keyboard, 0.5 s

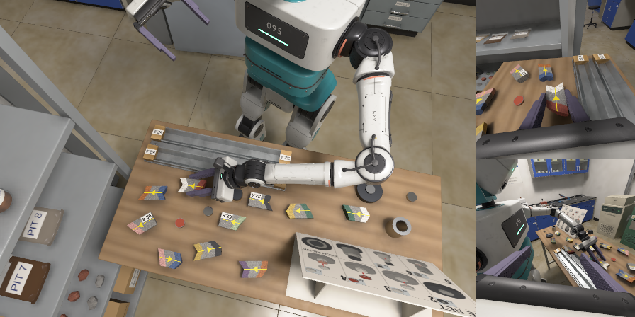R -151 678 659, 72 40 -56, -68 25 -69, 128. L -166 981 327, -77 63 8, 10 -1 99, 47. Base. Camera 1032, -2 92 39, 100 2 0

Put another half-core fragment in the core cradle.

L> d86 r43 w10 e4 x12
